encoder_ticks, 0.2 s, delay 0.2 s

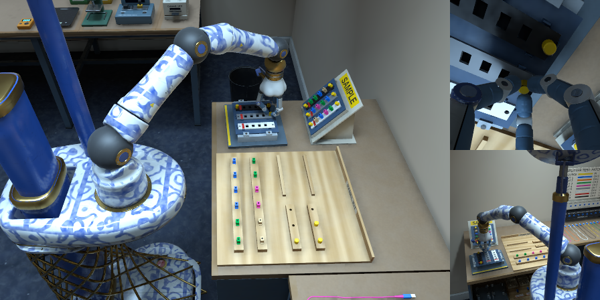R joints -49 56 -17 62 15 63 32, 519 388 68, 0 0 -100, 100 1 0, 11, tips 0 -14 146, 10 6 146, -14 7 146. Torso joints 535. Base. Camera 349 -694 962, 0 70 -71, 100 -1 -1
1494,2687,1860,2759,2219,2767,2410,11,0,-14,146,10,6,146,-14,7,146,535,0,0,2048

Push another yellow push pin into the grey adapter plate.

1506,2637,1836,2819,2231,2763,2365,25,0,-20,146,17,10,146,-18,10,146,536,0,0,2048
